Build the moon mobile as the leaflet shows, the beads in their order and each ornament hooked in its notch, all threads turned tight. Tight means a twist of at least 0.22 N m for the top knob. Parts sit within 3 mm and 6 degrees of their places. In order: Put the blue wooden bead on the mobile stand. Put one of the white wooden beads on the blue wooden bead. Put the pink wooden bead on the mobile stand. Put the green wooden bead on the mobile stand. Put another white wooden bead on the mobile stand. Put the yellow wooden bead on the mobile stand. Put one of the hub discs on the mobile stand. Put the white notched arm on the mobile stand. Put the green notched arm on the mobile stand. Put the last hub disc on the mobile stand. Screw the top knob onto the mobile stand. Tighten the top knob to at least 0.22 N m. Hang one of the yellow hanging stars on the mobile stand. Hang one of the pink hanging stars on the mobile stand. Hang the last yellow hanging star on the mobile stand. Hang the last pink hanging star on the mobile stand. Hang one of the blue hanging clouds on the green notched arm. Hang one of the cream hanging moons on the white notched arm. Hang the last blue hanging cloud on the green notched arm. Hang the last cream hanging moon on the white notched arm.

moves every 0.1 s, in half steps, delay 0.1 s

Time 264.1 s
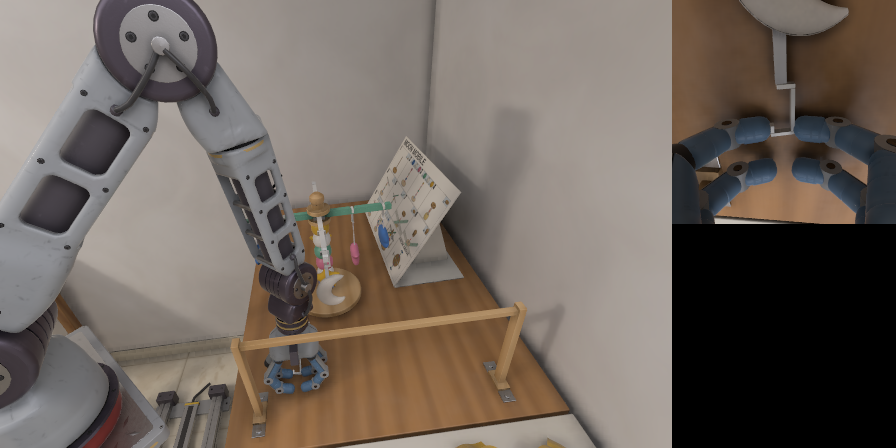C532 R471654357494599485599508513016t518483631i518515630m482513631r482487631e455500357

Rm500495500r500505500
Rm500495500r500505500
Rt500503499i500499500m500499499r500501499
Rt500504499m500499499r500501499
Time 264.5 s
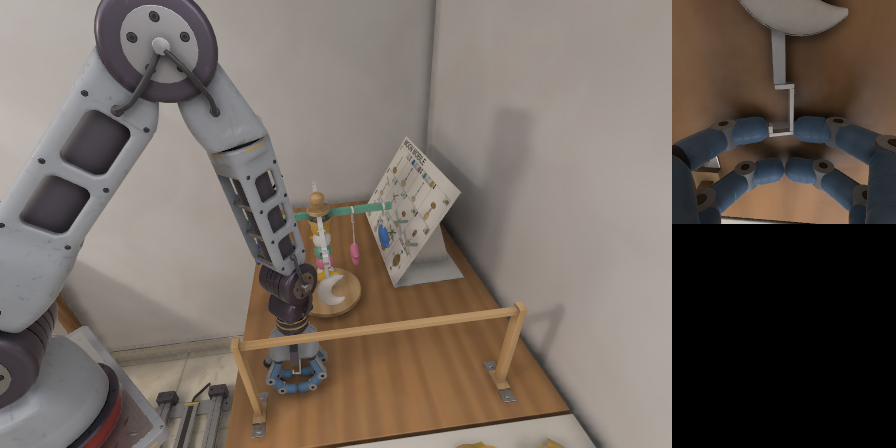C532 R471654357494599485599508513018t518482631i518515630m482507631r482493631e455500357

hold
hold
hold
hold
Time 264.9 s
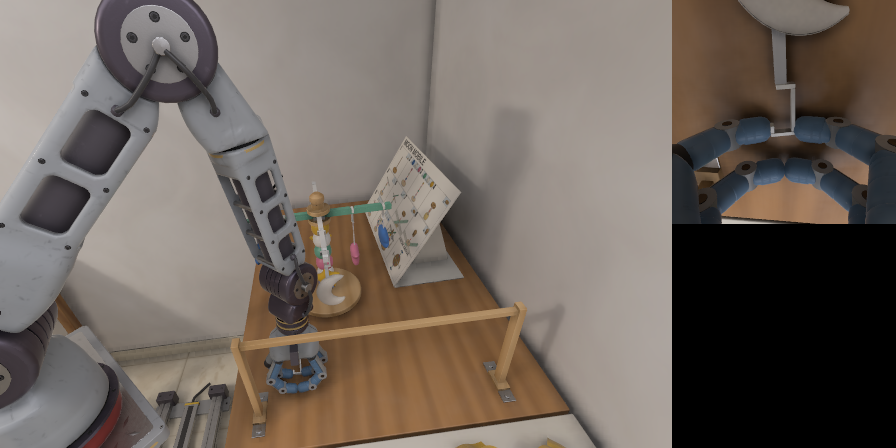C532 R471654357494599485599508513015t518484631i518515630m482507631r482493630e455500357

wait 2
R500494500
R500484500
R500464500498500498500
R498448500495500497500
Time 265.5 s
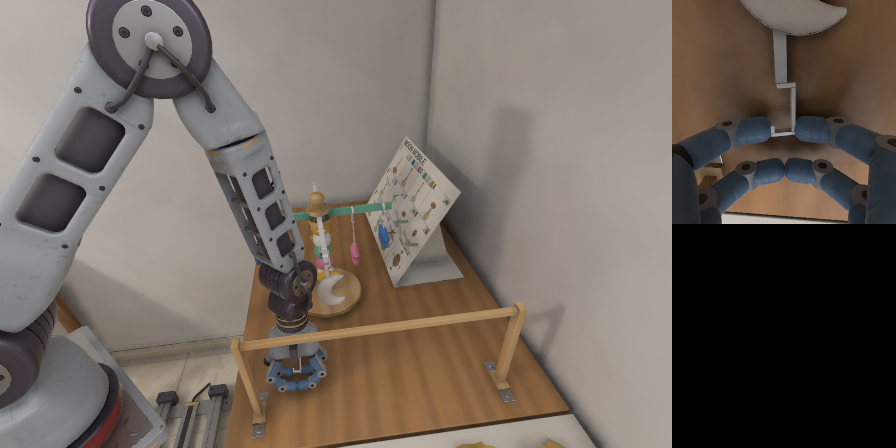C532 R471652357494599485599508513015t518484631i518515630m482507631r482493630e454499357

R498430500491500496500
R500420500487500495500
R500412502484500493500
R500412502484498491500
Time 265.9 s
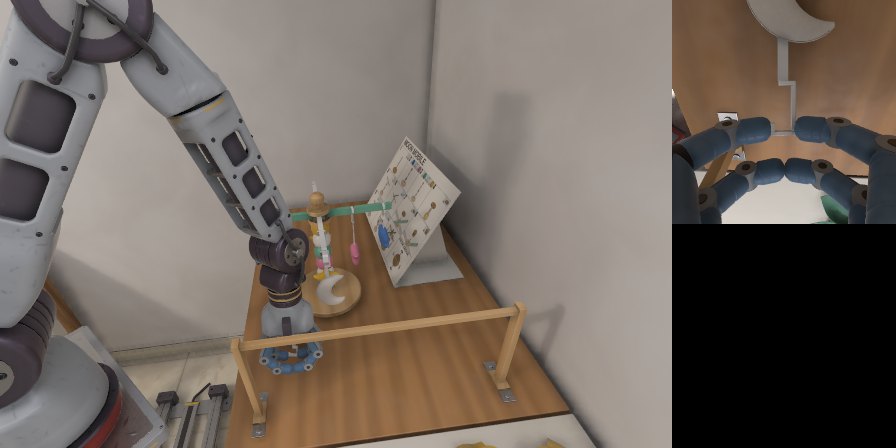C532 R470637357498597478599505513015t518484631i518515630m482507631r482493630e443490354

R500418502484498493500
R500428500487500495500
R500446500489500496500
R500464500493500495500
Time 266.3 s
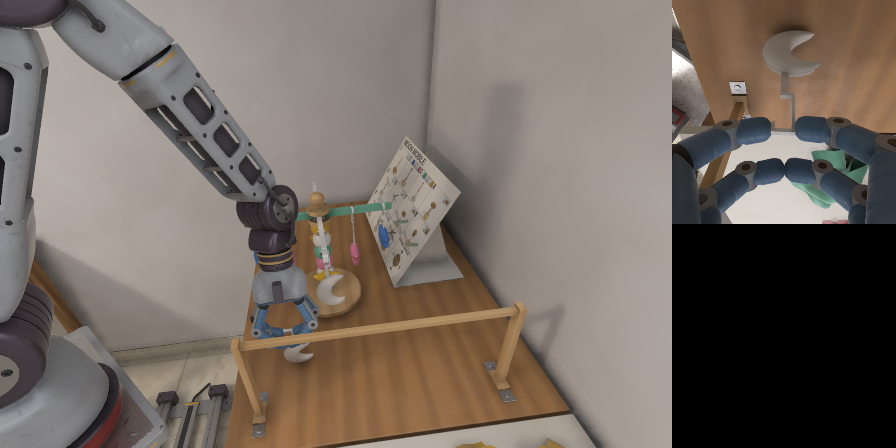C532 R471620357503595468599501513015t518484631i518515630m482507631r482493630e429481351

R500484502
hold
R500500500
hold
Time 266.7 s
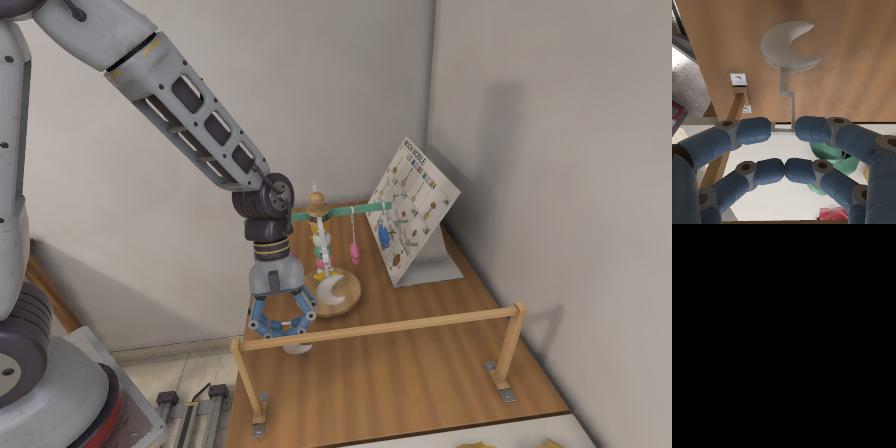C532 R471617357505594466599500513015t518484631i518515630m482507631r482493630e425479350

R498498502i500496499m500498499r500502499
R493492514t500502499i500495498m500497498r500503498
R484484530498498500500
R466470550500496500500t500503499
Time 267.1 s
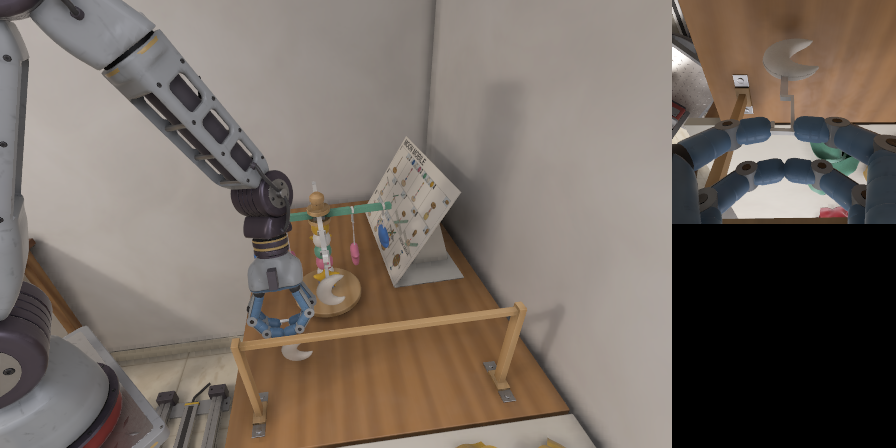C532 R470616359505594466599500513014t518484631i518514630m482507630r482493630e424479350

R447458567500494500500m500497499r500503499
R427450571502494498500
R417452569502492498500
R408450567504492499500
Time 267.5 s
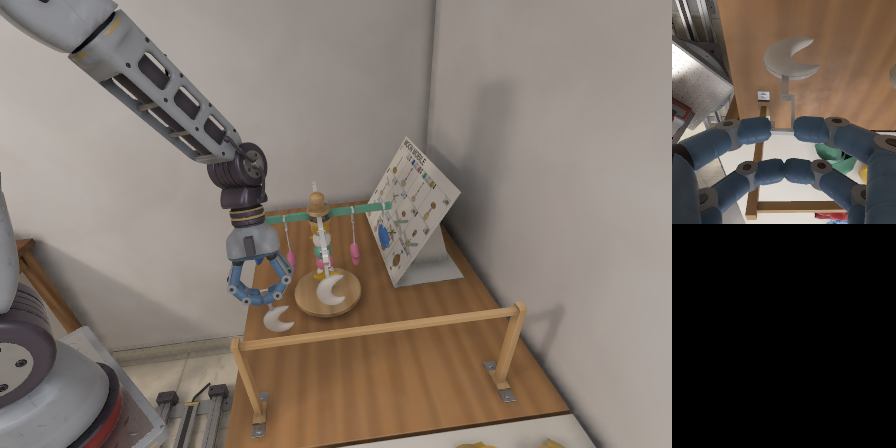C532 R458607372508594466598498517014t518485631i518514630m482506630r482493630e414476351

R408454569504492501500i500495498m500496498r500504498
R411454572504492501500t500503499i500494498
R419456579504494499500t500504498i500493497m500495497r500505497
R431458588504494501500
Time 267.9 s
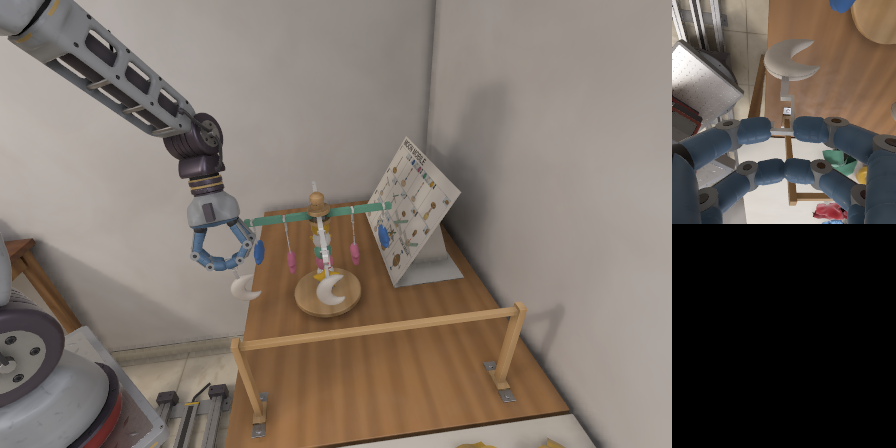C532 R439598386511594469597497524013t518485631i518514630m482506630r482494630e401472348

R450462599t500505498
R474468610503498503500r500505498
R495472618m500495498
R515478617501502504500
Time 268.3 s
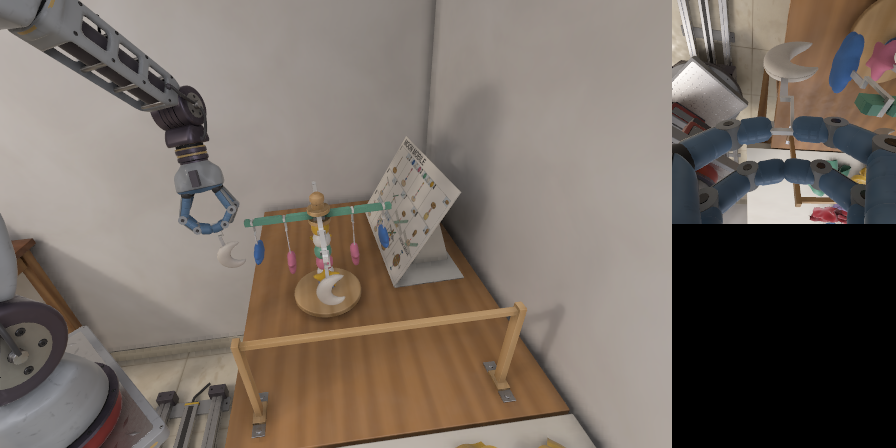C532 R431590408511595471596497526013t518485631i518514630m482506630r482494630e398473353

R529484616
R545488613499504504500
R552490609499504504500
R563492605499504504500
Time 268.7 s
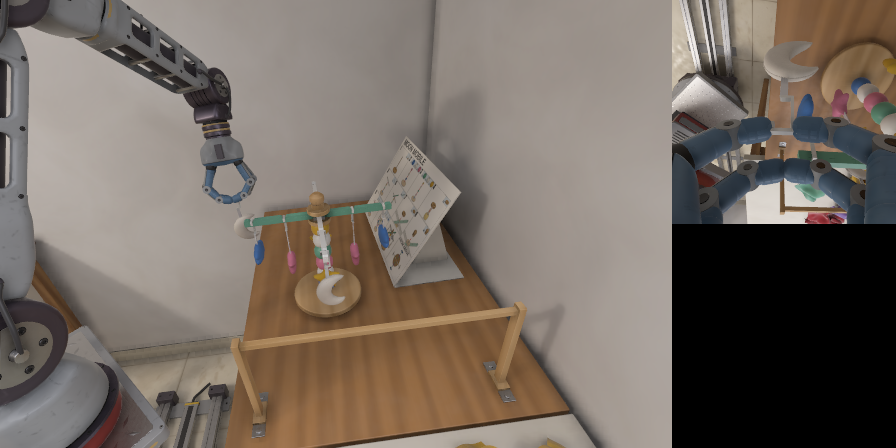C532 R437586432508595470597499524013t518485631i518514630m482506630r482494630e403480370

R570494599497504503500
R579498593497506503500
R586500586495506503500
R597500571494504501500
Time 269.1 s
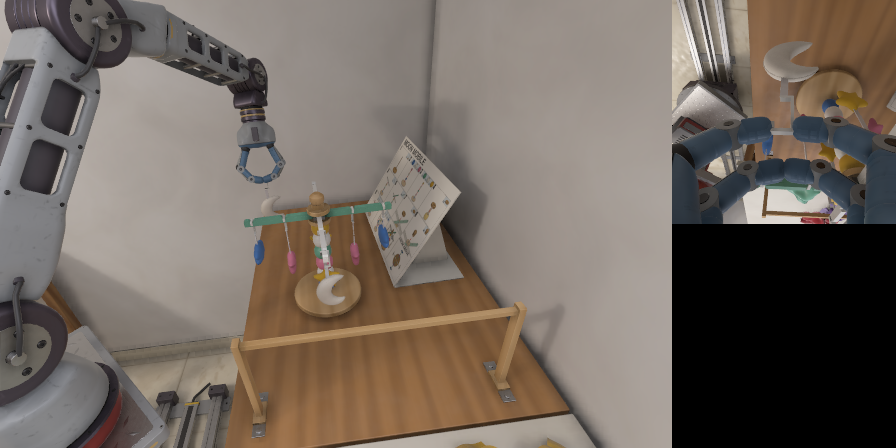C532 R452585452504594467598503520013t518485631i518514630m482506630r482494630e413494388

R606504557492504500500
R613506529489502498500
R613512504485502497500
R595510477485500495500
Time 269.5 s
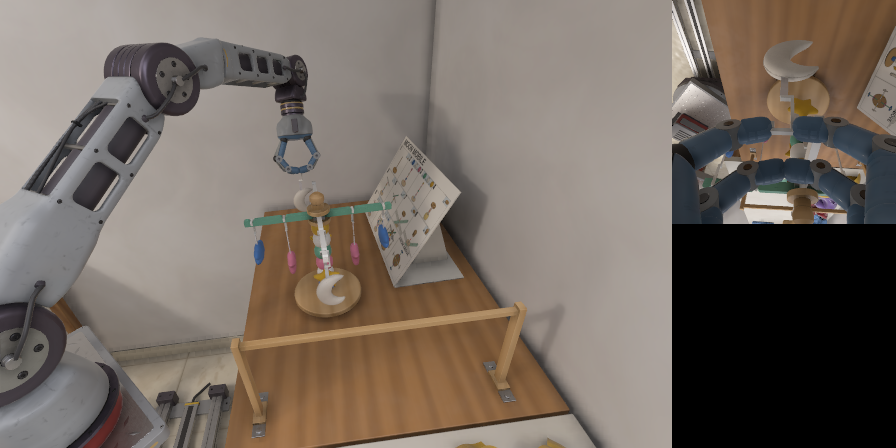C532 R474586462502592461598505517013t518485631i518514630m482506630r482494630e427515402

R571514460484500493500
R538508457487498495500
R514506468489498496500t500503499i500495498m500497498r500503498
R500500482i500496499
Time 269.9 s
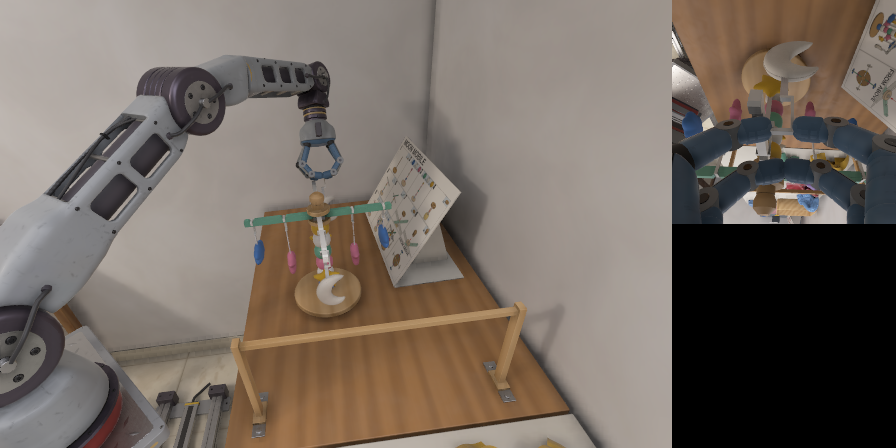C532 R487588454505587451598504517013t518485631i518514630m482506630r482494630e435524404

R499500494i500496498
hold
Rr500503499
R498500500t500504498i500494497m500496498r500504498
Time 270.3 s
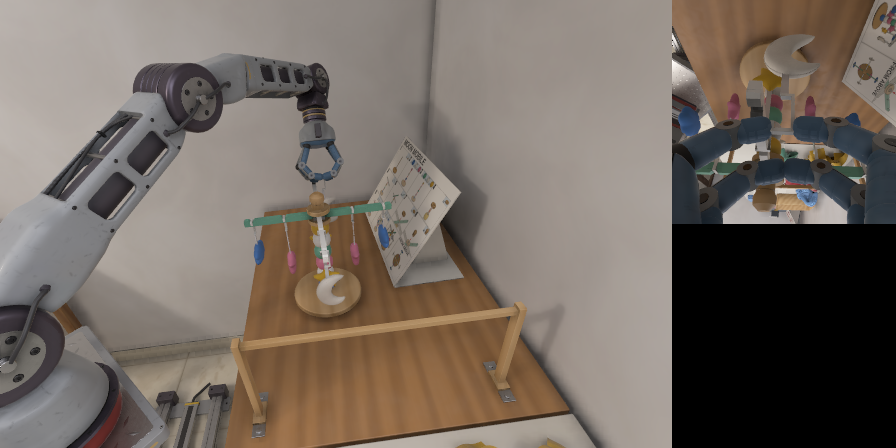C532 R487588453506586450598503517013t518485631i518514630m482506630r482494630e435522404

R494500499500502500500t500506497i500491496m500493496r500507496
R486500501500504502500t500507496i500489495m500491495r500509495
R480500500500504502500
R477502499498504502500t500508496i500489494m500490495r500510495
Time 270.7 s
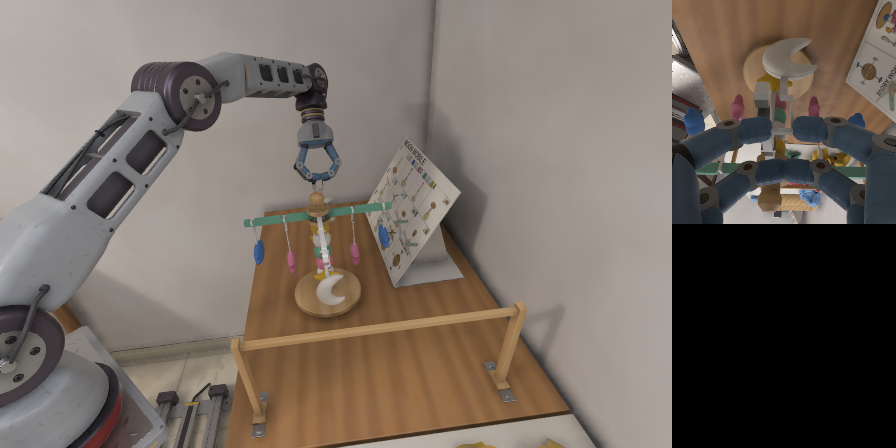C532 R485588453505587450599504516012t518485631i518513630m482506630r482494630e435522404

R481506498
R488512501
R494514499
R498518500
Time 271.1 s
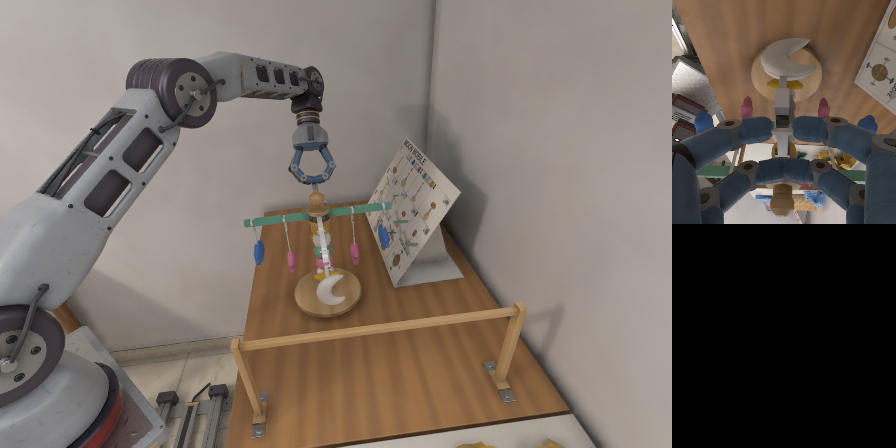C532 R482589453503586449599505514012t518486631i518514630m482505631r482494631e433520403

R500516500
R500514500t500505498i500491496m500493496r500507496
Rt500502499i500497499m500497499r500503499
Rt500499500i500501500m500501500r500499500
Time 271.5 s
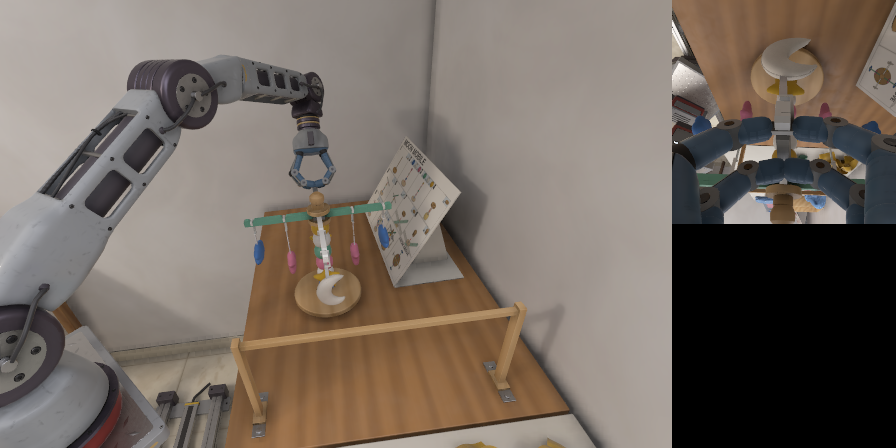C532 R481592453503586449599505514012t518485631i518514631m482506631r482494631e433521404

hold
Rt500499499
Ri500501499m500501499r500499499
Rt500497500i500503500m500503500r500497500
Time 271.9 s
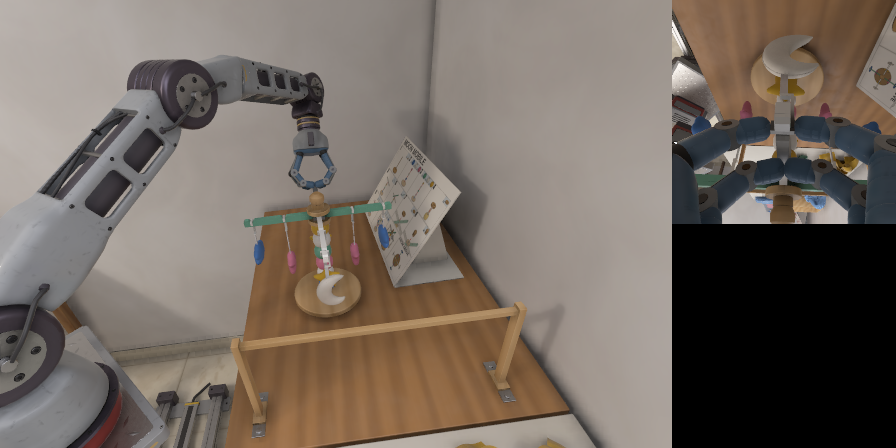C532 R481592453503586450599505514016t518483631i518515631m482507631r482493631e433521404

Rt500493500i500507500m500508500r500492500
Rt500492500i500509500m500514500r500486500
Rt500495500i500506500
Rt500500499
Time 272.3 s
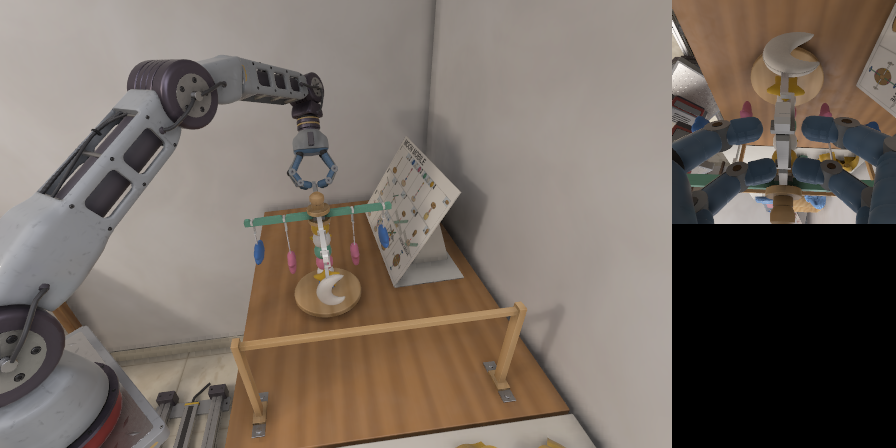C532 R481592453503586450599505514030t518476631i518522631m482516631r482483631e433521404

Ri500499500
hold
Rt500501500
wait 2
R499494504
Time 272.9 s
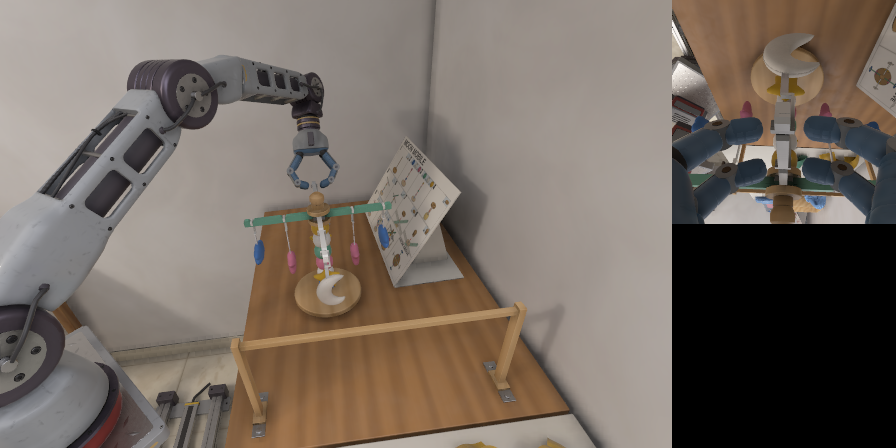C532 R481592453503586450599505514029t518478630i518522631m482522631r482478631e433521404

R498484509
R490470512
R483458514t500498500i500502500m500502500r500498500
R467450507t500495500i500505500m500506500r500495500
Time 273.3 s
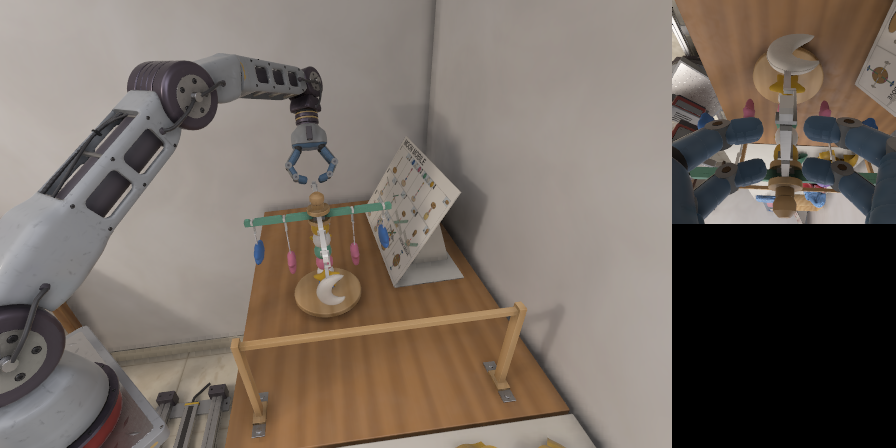C532 R479587455503586450599505514029t518478630i518522631m482522631r482478631e432521405

R454448498t500491501i500508500m500509500r500491500
R442448488t500490503i500511503m500511503r500489503
R437454483t500489508i500512508m500511508r500488508
R437456481m500508507
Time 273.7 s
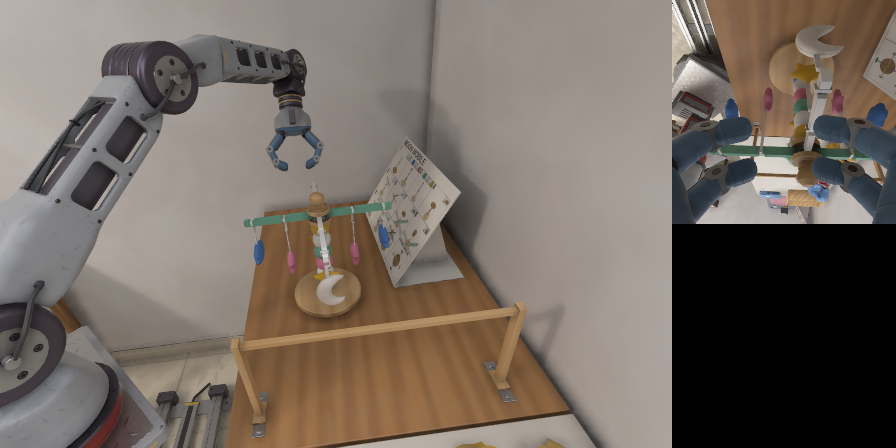C532 R468576453504586450599504514052t518466634i518534634m482534634r482466634e425511400

R443462484
R458470486
R474480491
R487490497
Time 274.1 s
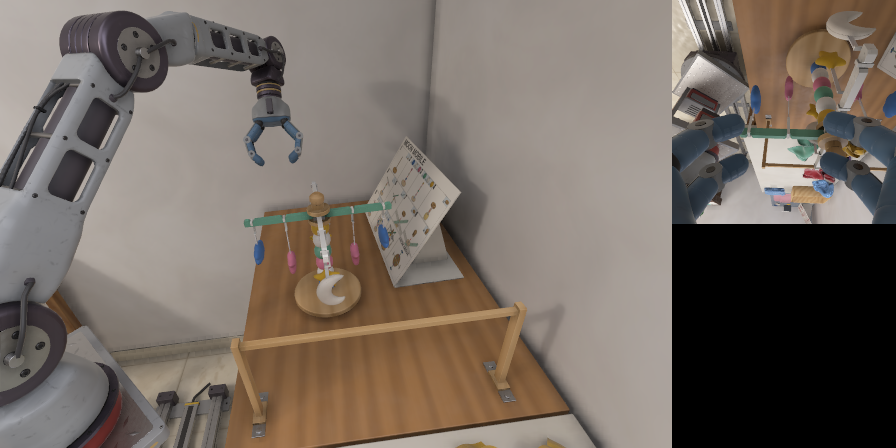C532 R460570450504586450599504515060t518462639i518538639m482538638r482462639e420504397

hold
R500500500
hold
hold
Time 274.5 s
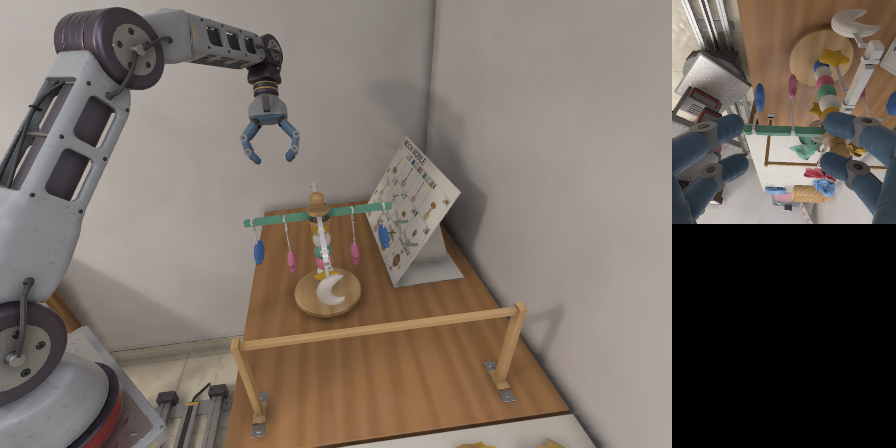C532 R459570450503586450599505514060t518462639i518538639m482538638r482462639e419503396

hold
hold
hold
hold
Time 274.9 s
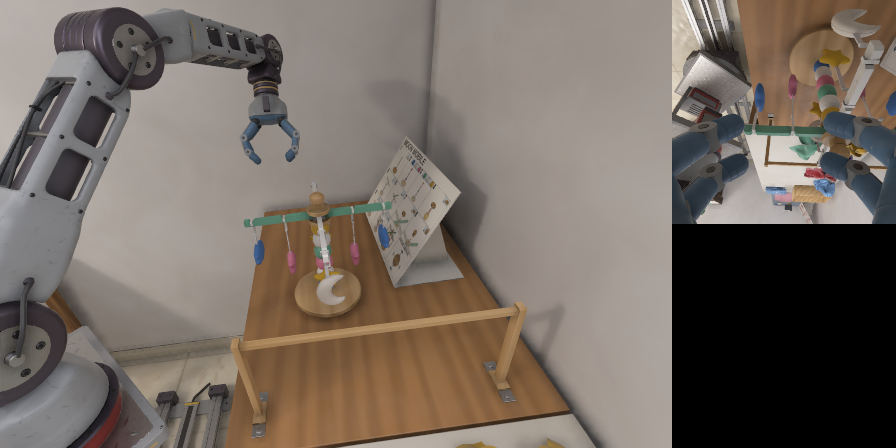C532 R459570450503586450599505514060t518462639i518538639m482538638r482462639e419503396

done
